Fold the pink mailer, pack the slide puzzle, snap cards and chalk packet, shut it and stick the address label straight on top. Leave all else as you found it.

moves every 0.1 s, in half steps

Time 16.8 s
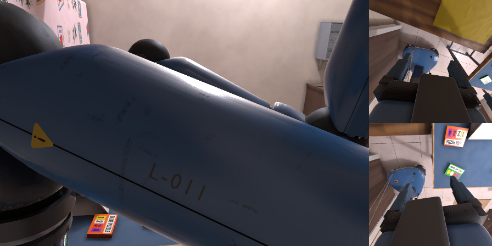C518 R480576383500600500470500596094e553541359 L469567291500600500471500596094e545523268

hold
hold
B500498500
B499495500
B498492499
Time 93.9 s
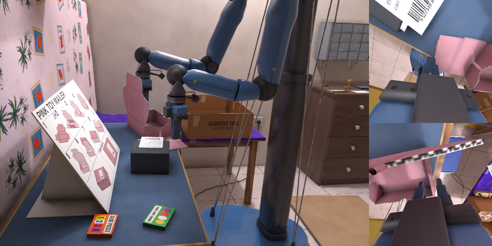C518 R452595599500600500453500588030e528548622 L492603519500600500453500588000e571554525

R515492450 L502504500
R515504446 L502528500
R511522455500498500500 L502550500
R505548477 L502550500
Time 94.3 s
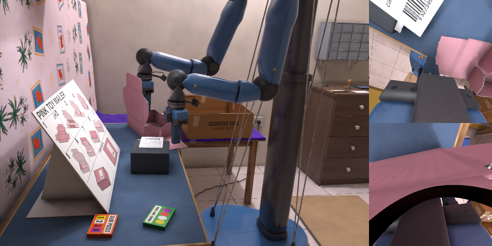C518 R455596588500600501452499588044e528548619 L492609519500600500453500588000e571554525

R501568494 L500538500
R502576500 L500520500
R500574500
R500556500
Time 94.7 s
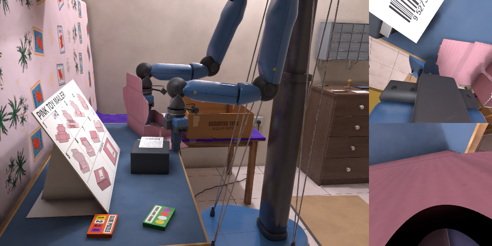C518 R455612587500600501452500588044e528548619 L492614519500600500453500588000e572554525

R500534500
R500516500
hold
hold
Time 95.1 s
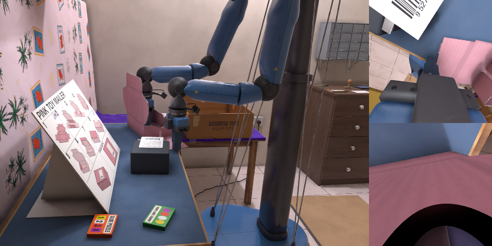C518 R455615587500600500452500588044e528547619 L493614519500600500453500588000e572554525

hold
hold
hold
hold
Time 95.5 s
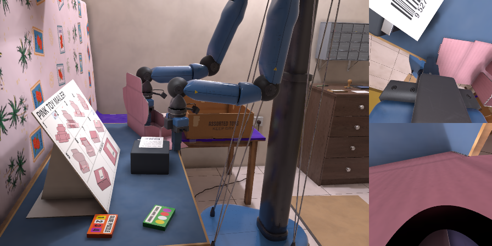C518 R455615587500600500452500588044e528547619 L492614519500600500453500588000e572554525

L498498500
L500498500
hold
hold
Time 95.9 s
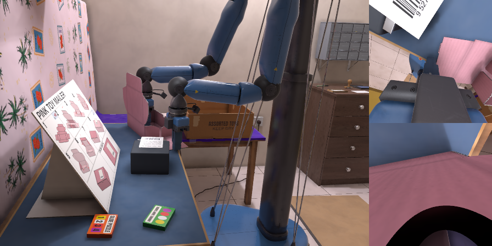C518 R455615587500600500452500588044e528548619 L493613519500600500453500588000e572554526

R500518500 L496502499
R500524500 L496510501
R500528500 L495516505500498500500
R502530500 L492514510
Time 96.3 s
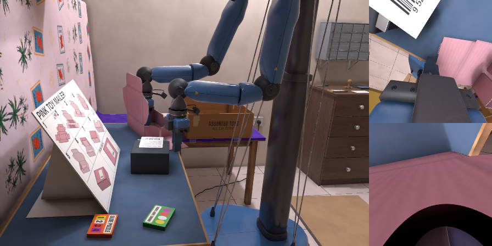C518 R455615587500600500452500588044e528547619 L493615520500600500452500588000e572554526

L487506512
L488502508
L491500504502500500500
L491494506515500507500
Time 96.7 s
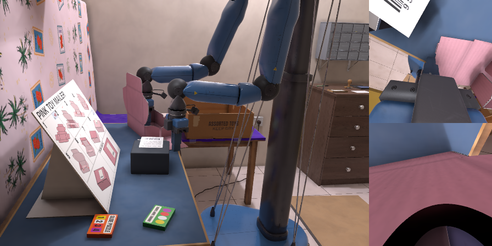C518 R455615587500600500452500588044e528547619 L492615521499600501452498588000e571554526

L491486506528500514500
L488482510533500517500
L487482512533500517500
L486484516533500517500
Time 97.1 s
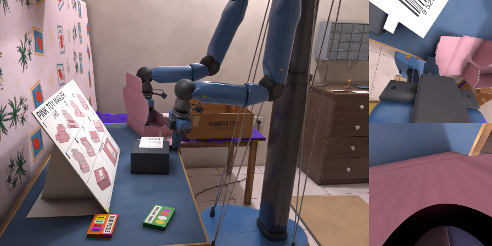C518 R455615587499600500452500588044e528547619 L492611522487596524454472584000e576554526

L484488519533500517500
L481492523535500518500
L477492530535500518500
L473476539530500514500
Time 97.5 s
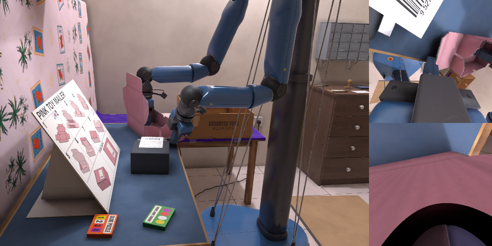C518 R455615587500600500452500588044e528547619 L489608526475585547459447574000e578554526

L472454543522500511500
L469448549516500510500
L466458556513500507540
L463488560509500504540
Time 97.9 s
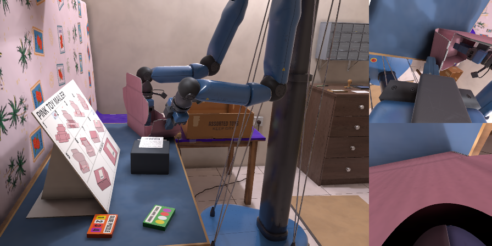C518 R455615587499600500452500588044e528547619 L483598537469577556464436568000e577554526

L464514554504500501540
L476518534502500500540
L489510512500500500540
L496504501500500498540
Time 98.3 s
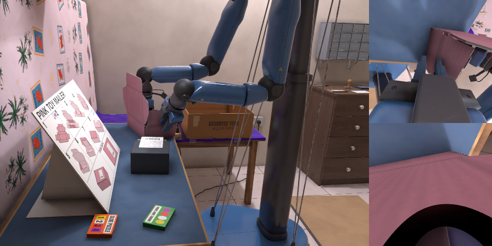C518 R455615587500600500452500588044e528547619 L480600543469577556464436568030e576554526

L494502499500500498540
L494502499500500500538
hold
hold
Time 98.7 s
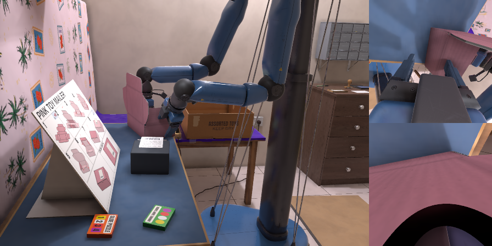C518 R455615587500600500452500588044e528547619 L480600543469577556464436568075e576554526

L493502503
L484502517
L476500534500500498493
L473502541
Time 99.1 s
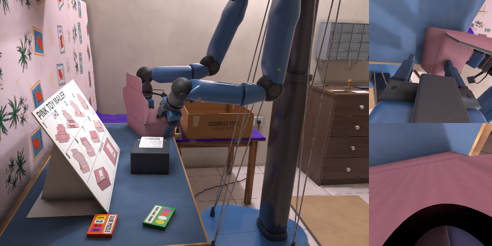C518 R455615587500600500452500588044e528547619 L478600547469577556463436568075e574554525

L473504539500500500481
L475506533495500497500
L480510526489500494500
L486508516491500494500
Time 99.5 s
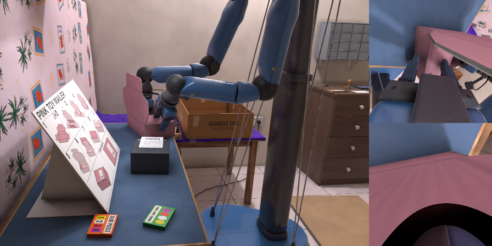C518 R455615587500600500452500588044e528547619 L474600555471580552462440571056e570554526

hold
L494504501
hold
L494504501498500498492
L494508501485500493500
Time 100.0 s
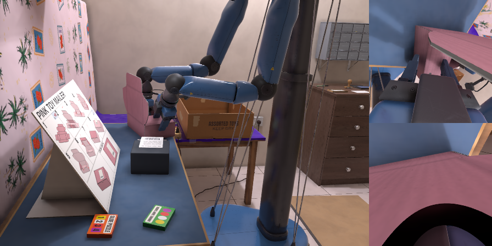C518 R455615587500600500452500588044e528547619 L473600555472581551461441571056e569554526

L494512501474500486488
L494512501471500484500
L494514499471500484486
L495518497469500483500
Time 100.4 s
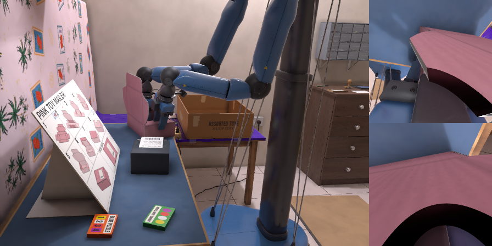C518 R455615587500600500452500588044e528547619 L473602555481592533456462581042e563553527

L495526497469500483496
L497536497469500483500
L497542495471500484495
L497544495473500484500
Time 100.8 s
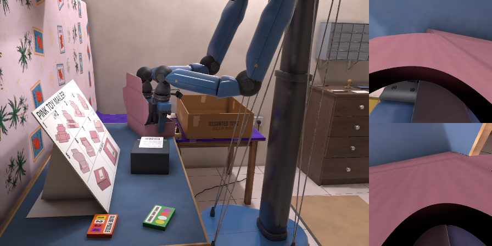C518 R455615587499600500452500588044e528547619 L473608555493599511453487587033e555551531

L497542497478500487500
L497526497487500493500
L497512497495500497489
R502530500 L499502494498500498500
